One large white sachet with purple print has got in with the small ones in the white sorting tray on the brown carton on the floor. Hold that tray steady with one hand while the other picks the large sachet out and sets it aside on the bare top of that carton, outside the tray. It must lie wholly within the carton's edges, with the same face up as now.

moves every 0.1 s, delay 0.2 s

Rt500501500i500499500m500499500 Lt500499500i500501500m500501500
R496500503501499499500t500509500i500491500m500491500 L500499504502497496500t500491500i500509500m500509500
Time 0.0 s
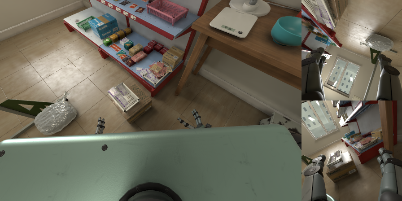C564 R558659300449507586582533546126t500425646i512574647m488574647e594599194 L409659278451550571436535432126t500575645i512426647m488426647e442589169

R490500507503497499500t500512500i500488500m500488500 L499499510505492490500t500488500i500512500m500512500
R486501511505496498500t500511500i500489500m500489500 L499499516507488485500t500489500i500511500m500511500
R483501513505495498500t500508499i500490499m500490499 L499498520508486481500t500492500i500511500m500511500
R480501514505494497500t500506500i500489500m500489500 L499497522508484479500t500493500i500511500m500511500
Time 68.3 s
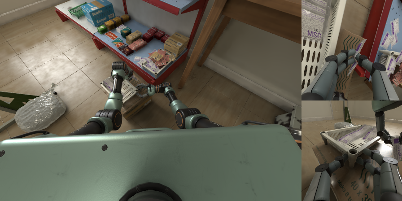C564 R475671352404528503501492600026t500484646i512536647m488518646e545615283 L459667386507591541544460580000t500515647i512501646m488503644e453613282

L499500500499498499500
hold
hold
hold
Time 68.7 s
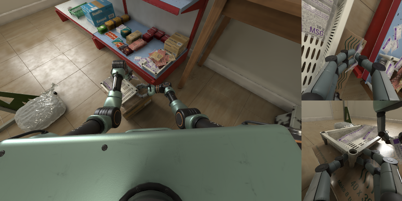C564 R475671352404528503501492600026t500484646i512536647m488518646e545615283 L459667386507592539538461584000t500514647i512500647m488503645e452612284

hold
hold
hold
hold
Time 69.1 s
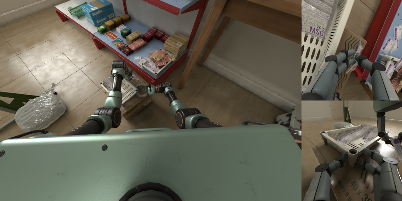C564 R475671352404528503501492600026t500484646i512536647m488518646e545615283 L459667386507592539538461584000t500513647i512500647m488502645e452612284

hold
hold
hold
hold
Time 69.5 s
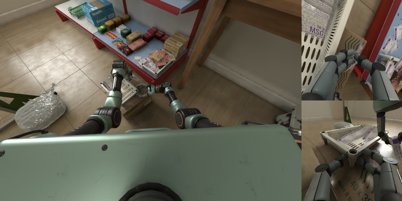C564 R475671352404528503501492600026t500484646i512536647m488518646e545615283 L459667386507592539538461584000t500513646i512499647m488502645e452612284

hold
hold
hold
hold
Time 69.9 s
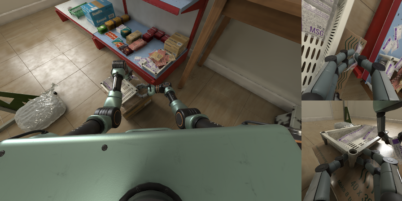C564 R475671352404528503501492600026t500484646i512536647m488518646e545615283 L459667386507592539538461584000t500513647i512499647m488502646e452612284

hold
hold
Lt500483492
Li500515492
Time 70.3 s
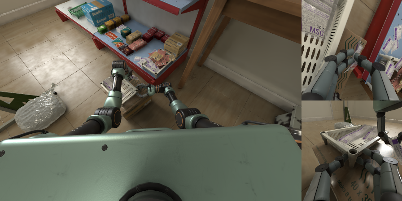C564 R475671352404528503501492600026t500484646i512536647m488518646e545615283 L459667386507592539538461584000t500511646i512497648m488501646e452612284

hold
hold
hold
hold
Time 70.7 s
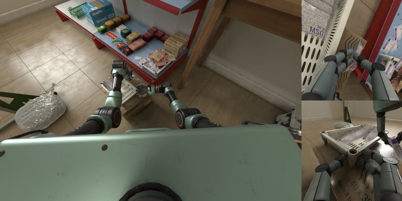C564 R475671352404528503501492600026t500484646i512536647m488518646e545615283 L459667386507592539538461584000t500510645i512497648m488500647e452612284

hold
hold
hold
hold
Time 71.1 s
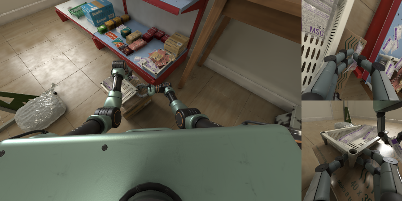C564 R475671352404528503501492600026t500484646i512536647m488518646e545615283 L459667386507592539538461584000t500511646i512497648m488500647e452612284

hold
hold
hold
hold
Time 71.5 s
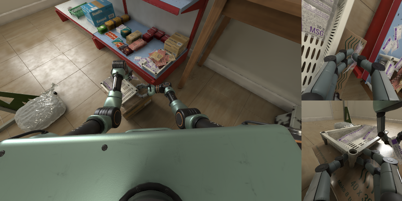C564 R475671352404528503501492600026t500484646i512536647m488518646e545615283 L459667386507592539538461584000t500510645i512497648m488500647e452612284

hold
hold
hold
hold
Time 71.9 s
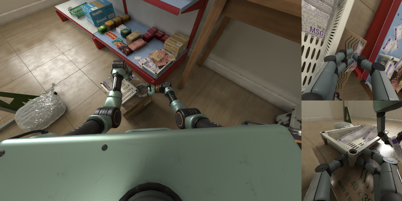C564 R475671352404528503501492600026t500484646i512536647m488518646e545615283 L459667386507592539538461584000t500510645i512496648m488500647e452612284

hold
hold
hold
hold
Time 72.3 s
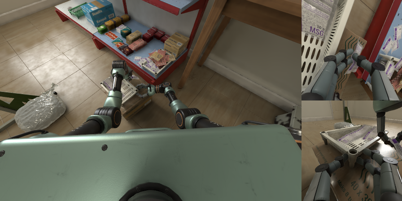C564 R475671352404528503501492600026t500484646i512536647m488518646e545615283 L459667386507592539538461584000t500509645i512496648m488499647e452612284

hold
hold
hold
Li500511495
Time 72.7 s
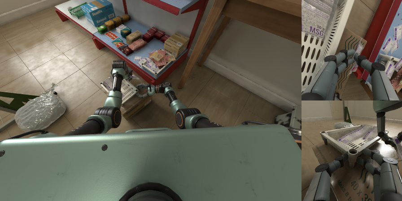C564 R475671352404528503501492600026t500484646i512536647m488518646e545615283 L459667386507592539538461584000t500512646i512500646m488501646e452612284

hold
hold
hold
hold
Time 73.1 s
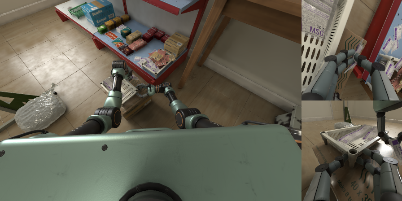C564 R475671352404528503501492600026t500484646i512536647m488518646e545615283 L459667386507592539538461584000t500512646i512500646m488501646e452612284

hold
hold
hold
hold
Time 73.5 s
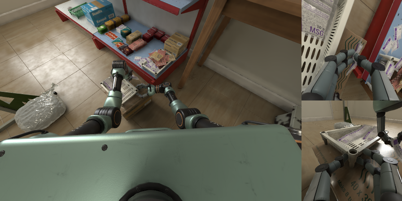C564 R475671352404528503501492600026t500484646i512536647m488518646e545615283 L459667386507592539538461584000t500510646i512499647m488499647e452612284

hold
hold
hold
hold
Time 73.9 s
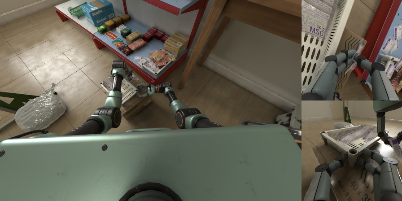C564 R475671352404528503501492600026t500484646i512536647m488518646e545615283 L459667386507592539538461584000t500510645i512501646m488499647e452612284

L500497499t500487494i500507497m500509495
L499496498501501500500t500495497i500496499m500498498
L499496498t500504499i500486500m500487499
L499496499t500508500i500484500m500485500
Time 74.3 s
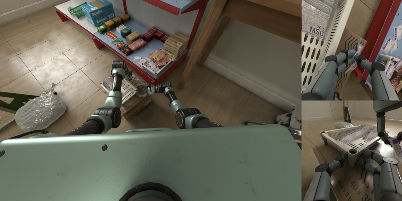C564 R475671352404528503501492600026t500484646i512536647m488518646e545615283 L459667386507592540538461584000t500510646i512500646m488500647e452612283

L500495500t500510501i500484501m500484501
L499494499t500505501m500491501
Rt500499500 L499494498i500491501m500497500
Rt500498500 L498494498i500493501m500501500
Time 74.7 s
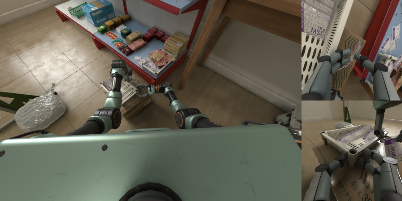C564 R475671352404528503501492600026t500484646i512536647m488518646e545615283 L459665386507591540539460583015t500518645i512487645m488484647e452613283

Rt500497499 L497489497500501499500i500496501
Rt500500499i500498500 L494483497501503499500i500502501
Rt500503499i500498500 L492478495501504498500i500504500
Rt500507498m500496499 L490474493501506497500
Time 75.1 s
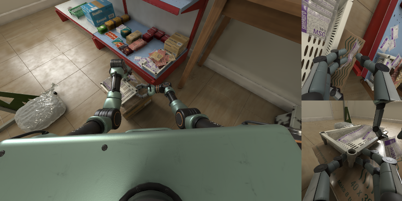C564 R475671352404528503501492600028t500479646i512533647m488515646e545615283 L458662385508591540540460583020t500518646i512479647m488483647e451613282

L485469492500509497500
L483466491500510497500
Rt500504500 L484469492500509497500
Rt500506500 L488476494500507497500
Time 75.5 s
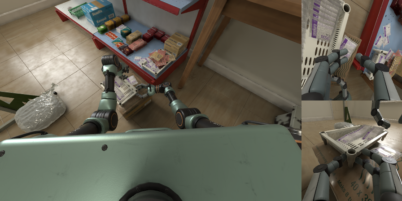C564 R475671352404528503501492600027t500481645i512533647m488515646e545615283 L452650382516590540547458578018t500518646i512483647m488483647e444614281

L494487497
Rt500508499
Rt500509497
Rt500509496
